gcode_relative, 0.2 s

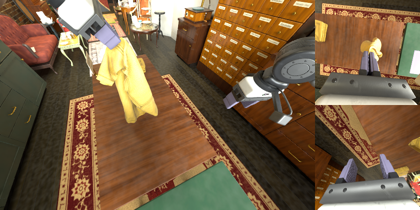R 483 -273 319, 15 11 -98, -15 98 9, 60. L 539 134 494, 31 -41 -86, -91 -38 -15, 2. Base. Head 2 52. Camera 235 2 608, 62 2 -79, 3 -100 0

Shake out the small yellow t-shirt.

T1 G91 G1 X3.0 Y16.7 Z-3.8 A2.5 B-4.1 C3.6 S60.0
T2 G91 G1 X-0.3 Y0.5 Z0.0 A-0.9 B0.7 C4.3 S0.2
